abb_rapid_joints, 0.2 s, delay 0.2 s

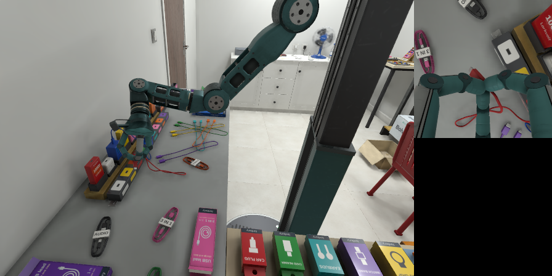R joints -18 33 70 60 -106 75, 499 286 132, 4 40 -92, 67 -69 -27, 1, tips 0 -5 134, 9 5 136, -9 5 136. Torso joints 781. Base. Camera 107 762 580, 24 -81 -53, -96 -30 1
MoveAbsJ [-17.6,33.3,69.8,60.2,-105.8,75.4], vmax, fine, tool0;
g_MoveTo 0.7;
Set_thumb [0.0,-5.2,133.8];
Set_index [9.0,5.2,136.5];
Set_middle [-8.9,5.2,136.3];
Set_torso [781.3];
Set_base [0.0,0.0,0.0];

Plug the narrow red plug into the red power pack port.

MoveAbsJ [-24.0,40.6,70.6,39.9,-109.5,51.1], vmax, fine, tool0;
g_MoveTo 0.0;
Set_thumb [0.0,2.4,128.6];
Set_index [-5.9,-3.8,123.3];
Set_middle [5.9,-3.7,123.2];
